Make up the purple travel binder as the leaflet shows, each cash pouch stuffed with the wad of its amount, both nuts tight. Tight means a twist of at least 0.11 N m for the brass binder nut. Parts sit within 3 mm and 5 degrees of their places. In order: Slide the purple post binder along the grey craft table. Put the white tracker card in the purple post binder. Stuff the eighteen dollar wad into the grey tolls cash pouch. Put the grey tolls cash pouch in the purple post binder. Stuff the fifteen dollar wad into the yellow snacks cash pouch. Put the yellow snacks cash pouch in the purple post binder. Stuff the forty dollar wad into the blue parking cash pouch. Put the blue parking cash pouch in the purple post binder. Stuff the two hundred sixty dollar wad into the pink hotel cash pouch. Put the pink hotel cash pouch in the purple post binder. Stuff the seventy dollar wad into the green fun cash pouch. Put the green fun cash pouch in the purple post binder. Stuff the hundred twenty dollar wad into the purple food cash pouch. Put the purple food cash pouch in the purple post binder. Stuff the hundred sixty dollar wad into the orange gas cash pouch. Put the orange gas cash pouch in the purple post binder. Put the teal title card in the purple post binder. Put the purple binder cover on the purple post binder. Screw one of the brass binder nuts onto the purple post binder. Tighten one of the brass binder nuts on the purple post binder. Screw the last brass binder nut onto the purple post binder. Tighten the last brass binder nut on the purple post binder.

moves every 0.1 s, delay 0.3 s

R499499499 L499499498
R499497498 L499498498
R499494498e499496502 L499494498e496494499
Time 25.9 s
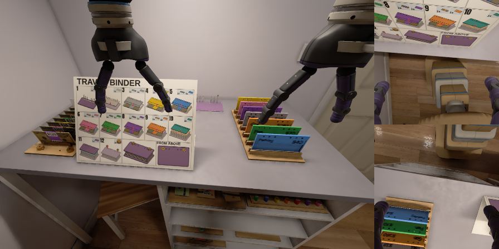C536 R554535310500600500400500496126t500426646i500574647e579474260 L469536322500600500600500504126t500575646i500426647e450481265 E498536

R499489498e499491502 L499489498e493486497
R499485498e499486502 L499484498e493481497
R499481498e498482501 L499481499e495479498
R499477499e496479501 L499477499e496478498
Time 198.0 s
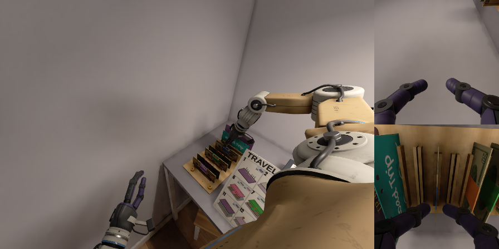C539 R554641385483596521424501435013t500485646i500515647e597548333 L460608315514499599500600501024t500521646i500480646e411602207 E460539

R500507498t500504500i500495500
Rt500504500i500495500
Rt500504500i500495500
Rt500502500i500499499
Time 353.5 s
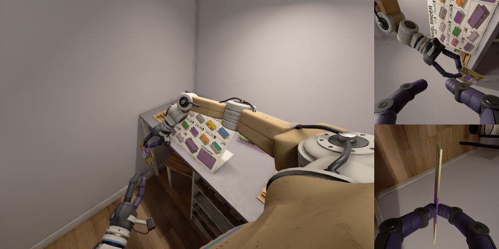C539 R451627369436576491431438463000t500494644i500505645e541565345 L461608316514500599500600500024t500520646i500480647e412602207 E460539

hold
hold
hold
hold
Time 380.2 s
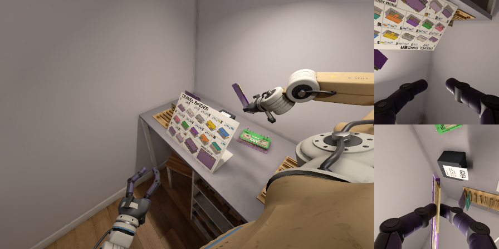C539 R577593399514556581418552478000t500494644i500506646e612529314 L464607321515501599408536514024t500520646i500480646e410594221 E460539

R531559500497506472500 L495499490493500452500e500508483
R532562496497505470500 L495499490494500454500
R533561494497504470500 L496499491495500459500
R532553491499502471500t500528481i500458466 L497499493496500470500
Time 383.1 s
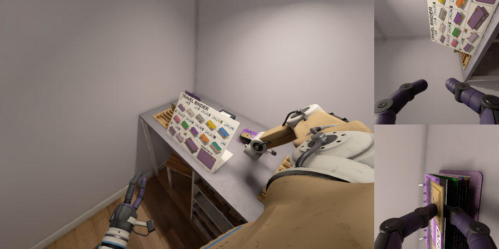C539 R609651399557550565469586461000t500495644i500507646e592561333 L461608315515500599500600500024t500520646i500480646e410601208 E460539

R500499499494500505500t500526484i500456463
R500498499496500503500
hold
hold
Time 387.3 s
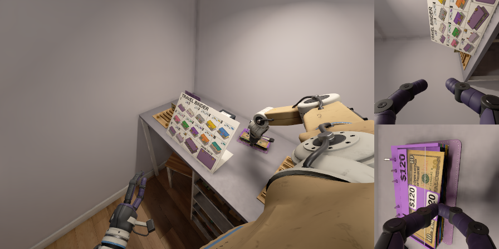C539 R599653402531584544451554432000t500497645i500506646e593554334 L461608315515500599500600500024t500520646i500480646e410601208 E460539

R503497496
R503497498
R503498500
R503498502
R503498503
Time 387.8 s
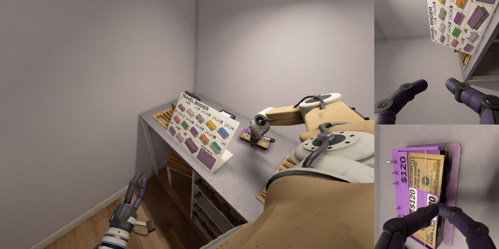C539 R600653402532584544451554432000t500497645i500506646e594554334 L461608315515500599500600500024t500520646i500480646e410601208 E460539

R502497502
hold
R501498499
hold
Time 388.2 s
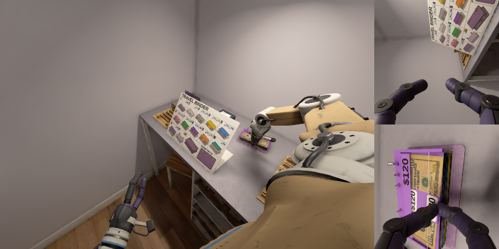C539 R601653403532584544451554432000t500497645i500506646e594554334 L461608315515500599500600500024t500520646i500480646e410601208 E460539

hold
R498494496t500529479i500457465
R495488495t500520487i500467477
R491482498498499504500t500500497i500492494
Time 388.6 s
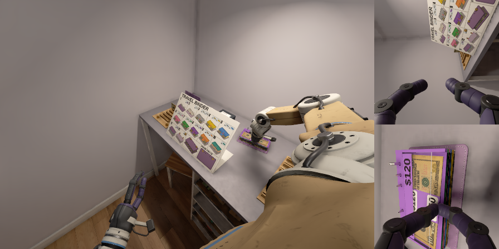C539 R602652403531584544451554432000t500497645i500506646e594554334 L461608315515500599500600500024t500520646i500480646e410601208 E460539

R486477503495499508500t500485501i500512500
R479469505493498513500t500485501i500514501
R475461504493498518500i500514502
R474461500495498520500
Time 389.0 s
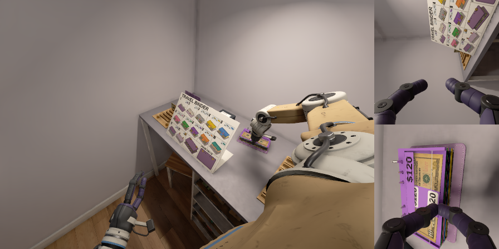C539 R599648403528586542449551430000t500493645i500506645e596551333 L461608315515500599500600500024t500520646i500480646e410601208 E460539

R477467497498499519500t500498500
R483477496500500515500
R488486497500500511500
R494493499500500506500
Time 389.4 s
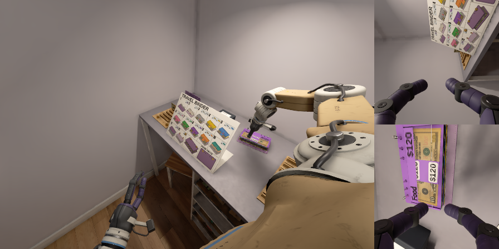C539 R588634404505593536441532426022t500480646i500519647e600544331 L461608315515500599500600500024t500520646i500480646e410601208 E460539

hold
R499498498
hold
hold
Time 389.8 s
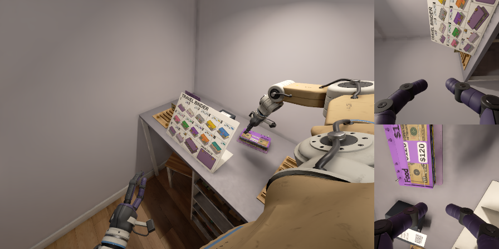C539 R584629404493593536438524426024t500479646i500520647e601542330 L461608315515500599500600500024t500520646i500480646e410601208 E460539

hold
B503499500
B507498500
B512497500
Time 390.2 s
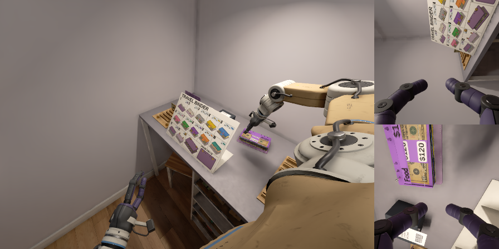C539 R584629404493593536437524426024t500479646i500520647e601542329 L461608315515500599500600500024t500520646i500480646e410601208 E460539

R499499500 B517496500
B523494500
B527492500
B532491500
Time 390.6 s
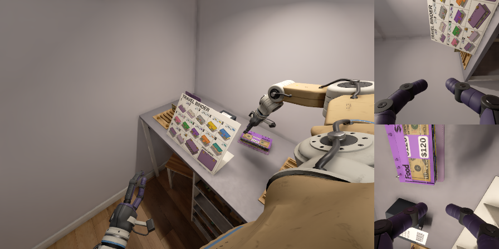C539 R584629405493593536437524426024t500479646i500520647e600542330 L460608315515500599500600500024t500520646i500480646e410601209 E460539

B536491500
B540490500
B542489500
B546487500
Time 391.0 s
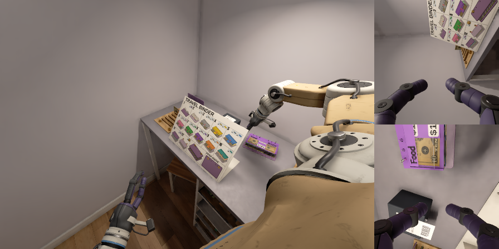C539 R584629404493593536437524426024t500479646i500520647e600542330 L460608315515500599500600500024t500520646i500480646e410601209 E460539

B548487500
B549487500
B550487500
B551486500
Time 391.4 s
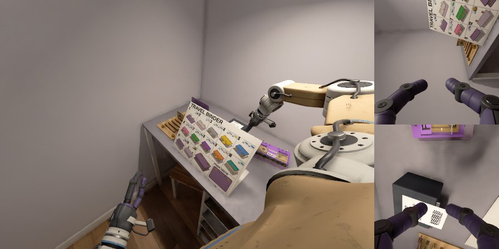C539 R584629404493593536437524426024t500479646i500520647e601542330 L460608315515500599500600500024t500520646i500480646e410601208 E460539

B551486499
B551487499
B548487500
B546488500
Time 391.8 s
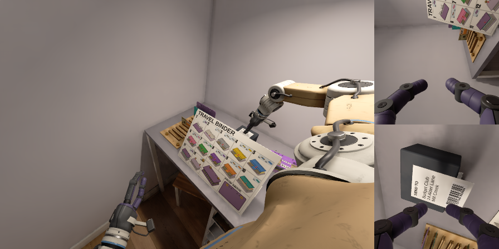C539 R584629404493593536437524426024t500479646i500520647e601542330 L461608315515500599500600500024t500520646i500480646e410601208 E460539

B545488500
B541489500
B537490500
B533491500
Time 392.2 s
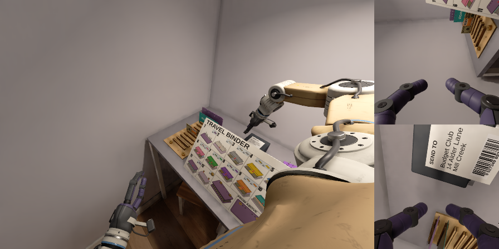C539 R584629404493593536437524426024t500479646i500520647e601542329 L461608315515500599500600500024t500520646i500480646e410601208 E460539

B530492500
B525493500
B520495500
B516496500
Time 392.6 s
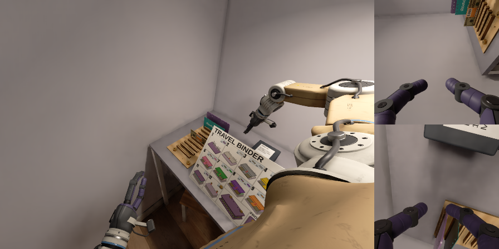C539 R584629404493593536437524426024t500479646i500520647e602542329 L461608314515500599500600500024t500520646i500480646e410601207 E460539

B510497500
B505498500
hold
hold
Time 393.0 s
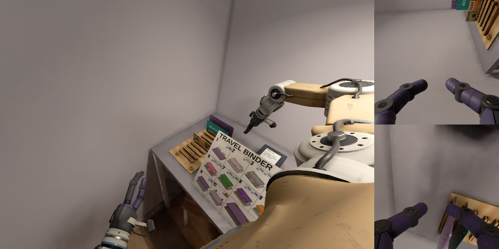C539 R584629404493593536437524426024t500479646i500520647e602542329 L461608314515500599500600500024t500520646i500480646e410601207 E460539

hold
hold
hold
hold
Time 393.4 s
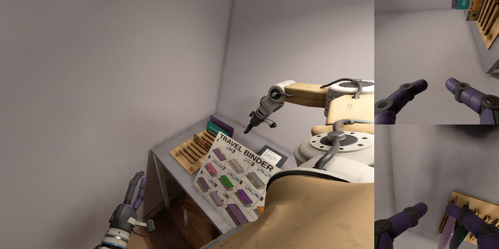C539 R584629404493593536437524426024t500479646i500520647e601542330 L461608315515500599500600500024t500520646i500480646e410601208 E460539

hold
R495498494500500502500
R488498490500500504500
R477498485499500507500
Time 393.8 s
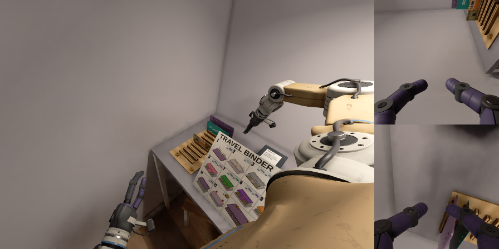C539 R584629404493593536437524426024t500479646i500520647e601542329 L461608315515500599500600500024t500520646i500480646e410601208 E460539

R466499480498500510500
R454501478497502513500
R445504480495504514500
R438507488492506513500
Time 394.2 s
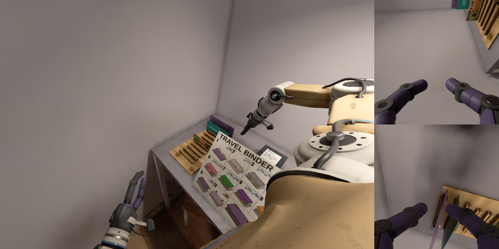C539 R575629399484593534435517425024t500479646i500520647e603541328 L461608315515500599500600500024t500520646i500480646e410601208 E460539

R436510498490507510500
R437510507491507504500
R438509510493506498500
R443506508495503493500
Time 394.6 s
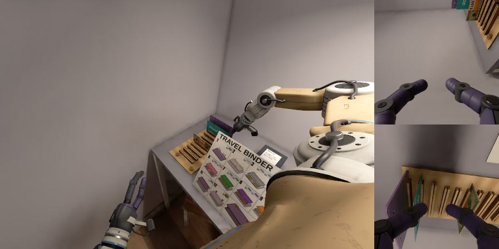C539 R550633394471592527428498430024t500479646i500520647e597546333 L460608315515500599500600500024t500520646i500480646e410601208 E460539

R453504505497501492500
R467501503499501493500
R481500501500500495500
R491499499501500497500
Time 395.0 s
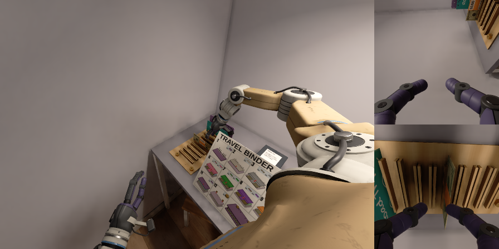C539 R527637398478595520424496435024t500479646i500520647e576555344 L461608315515500599500600500024t500520646i500480646e411601208 E460539

hold
hold
hold
R499500499t500505500i500495500
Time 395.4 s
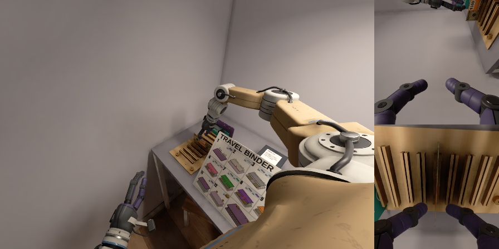C539 R522637398483596520424500435024t500479646i500520647e569556346 L461608315515500599500600500024t500520646i500480646e411601208 E460539

R498504500
R499508501t500505500i500495500
R499511501499500500500t500505500i500495500
R499513499t500505500i500495500
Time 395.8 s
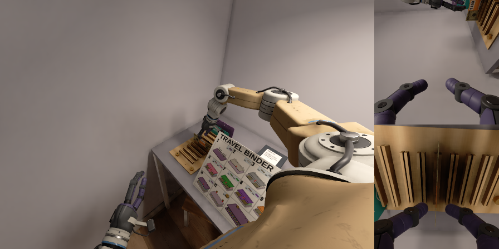C539 R521638399483596521424500435017t500483646i500517647e568556346 L461608315515500599500600500024t500520646i500480646e411601208 E460539

R500513498t500505500i500495500
R500510498t500505500i500494500
R500505498t500505500i500494500
R500502498t500505500i500494500
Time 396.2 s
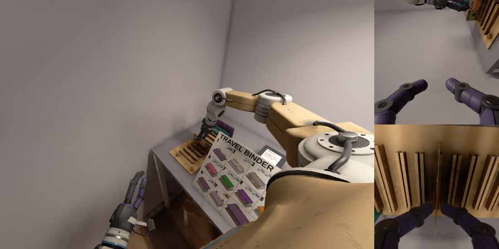C539 R521644399483597519424499435006t500489646i500512647e565559346 L461608315515500599500600500024t500520646i500480646e411601208 E460539

Rt500506497i500490495
Rt500517490i500473484
Rt500527481i500460469
R500497498t500529479i500458466
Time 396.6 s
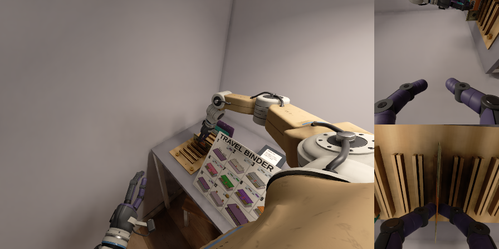C539 R521646400483596520424499435000t500493646i500508647e565560346 L461608315515500599500600500024t500520646i500480646e411601208 E460539

R500491498t500529480
R500483498t500528481e503490501
R501471498501500501500
R500461498
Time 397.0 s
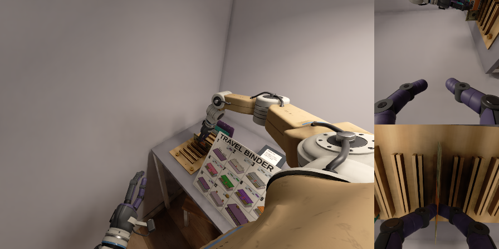C539 R521646400482596520424499435000t500495644i500506646e565559346 L461608315515500599500600500024t500520646i500480646e411601208 E460539

R495454497501500502500
R490451495502500505500
R484449489503500511500
R482443483503500516500
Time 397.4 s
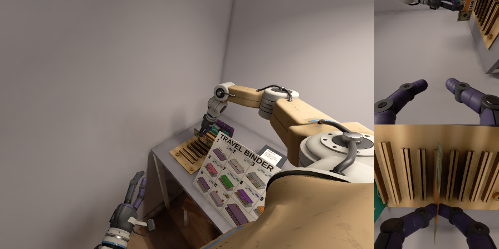C539 R520631399481596521424499435000t500495644i500506646e570552346 L461608315515500599500600500024t500520646i500480646e411601208 E460539

R491440475502502519500
R502439470500503521500
R512442465496504522500
R516445462493505524500
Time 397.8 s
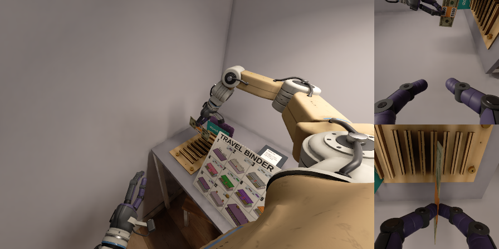C539 R514608393462589526424487436000t500495644i500506646e583546342 L461608315515500599500600500024t500520646i500480646e411601208 E460539

R513452459488505526500
R505459457484505528500e540480455
R488472460481504528500e524490468
R471485464478504528500e511501484
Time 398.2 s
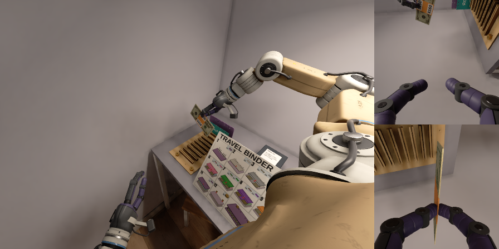C539 R519586379437574523429457445000t500495644i500506646e604537327 L461608315515500599500600500024t500520646i500480646e410601208 E460539

R453499473477502526500e496509507
R444507481478500523500
R445512488481500518500
R453512492485500513500
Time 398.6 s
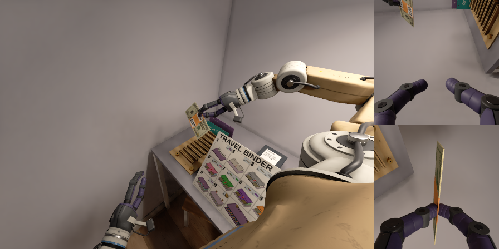C539 R507579365415551509449421467000t500495644i500506646e609536320 L460608315515500599500600500024t500520646i500480646e410601209 E460539

R466509494490500509500
R479505495495500505500
R490502497498500503500
hold
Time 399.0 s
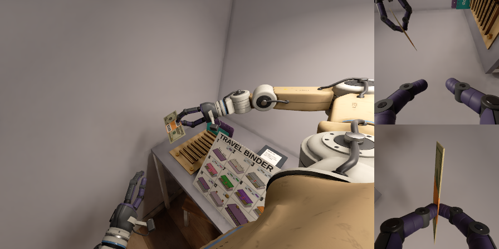C539 R488584361406535499466407487000t500495644i500506646e600542330 L461608315515500599500600500024t500520646i500480646e411601208 E460539

hold
hold
hold
hold
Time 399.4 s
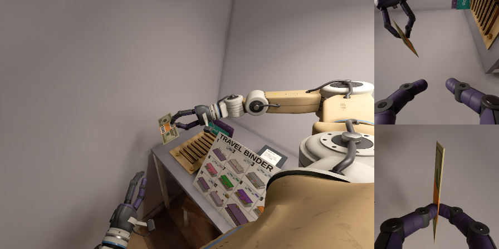C539 R486584360405532498468406488000t500495644i500506646e599543332 L461608315515500599500600500024t500520646i500480646e410601208 E460539

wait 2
B498501500
B491503500
B481506500
B471509500
R501497495 B461512500
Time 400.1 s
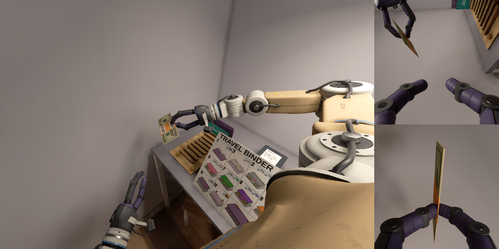C539 R486585360405532498468406489000t500495644i500506646e599543331 L461608315515500599500600500024t500520646i500480646e411601207 E460539

B452514500
B444516500
B439518500
B435520499
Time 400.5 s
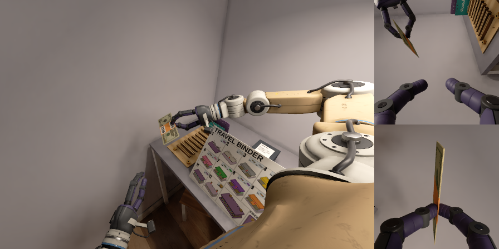C539 R486584360405532498468406488000t500495644i500506646e599543331 L461608314515500599500600500024t500520646i500480646e411601207 E460539

B434521499
Rt500527482i500458465 B434521500
B434520500
B437519500
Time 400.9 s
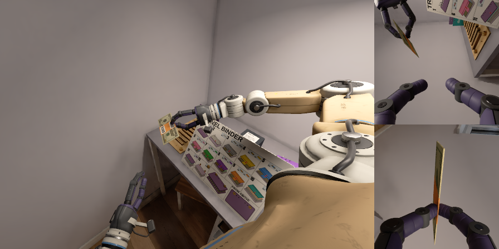C539 R485584360405532498468406488000t500495644i500506646e598544332 L461608315515500599500600500024t500520646i500480646e410601208 E460539

B442517500
B447516500
B456514500
B464511500
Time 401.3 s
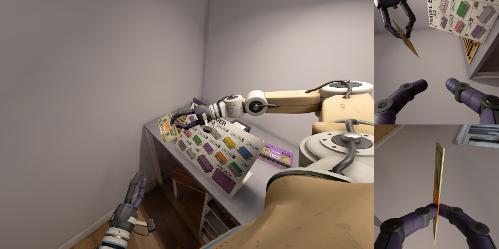C539 R485584361405532498468406488000t500495644i500506646e598544333 L461608315515500599500600500024t500520646i500480646e410601209 E460539

B474508500
B485505500
hold
hold
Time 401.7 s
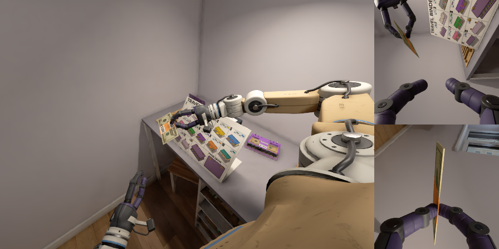C539 R485584361405532498469406488000t500495644i500506646e598544334 L461608316515500599500600500024t500520646i500480646e410601210 E460539

hold
hold
hold
hold
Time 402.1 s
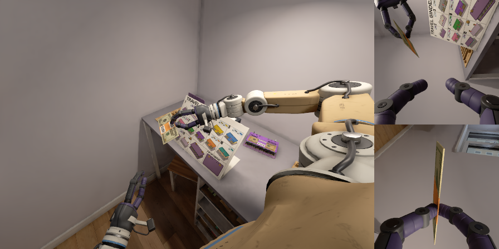C539 R485585361405532498468406489000t500495644i500506646e598544332 L461608315515500599500600500024t500520646i500480646e411601208 E460539

hold
hold
hold
hold
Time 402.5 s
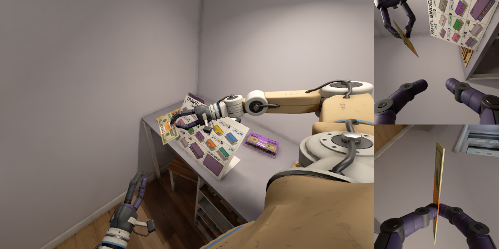C539 R485584361405532498468406488000t500495644i500506646e598544332 L461608315515500599500600500024t500520646i500480646e410601208 E460539

R496503499500497500500 L501498504
R491509501500494500500 L502498513
R482520504500489501500 L503499525
R475530507500486503500 L504499533
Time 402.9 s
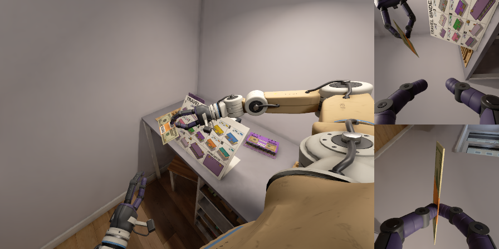C539 R485585361405532497469406488000t500495644i500506646e598544333 L461608316515500599500600500024t500520646i500480646e411601209 E460539

R473540508496488509500 L504498529
R476545507493494515500 L503498518
R488540499491507518500 L502498507
R502527492491519519500
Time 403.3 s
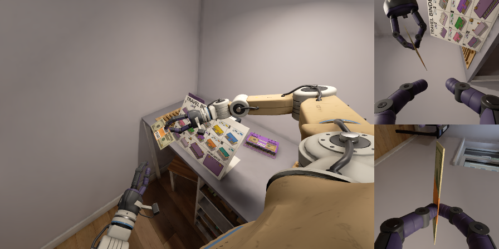C539 R476597363406526480477404485000t500495644i500506646e583553341 L462608328515500599500600500024t500520646i500480646e416600217 E460539

R514513486492528517500
R518504482494532513500
R518496480496532507500
R515493479499529502500
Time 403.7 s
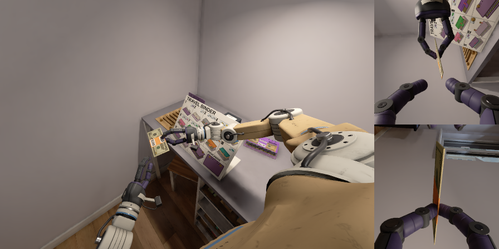C539 R475609362400500497500400499000t500495644i500506646e581572335 L463608330515500599500600500024t500520646i500480646e417599218 E460539

R511493482501521499500
R507495487501513498500
R503497493501507499500
R501498496
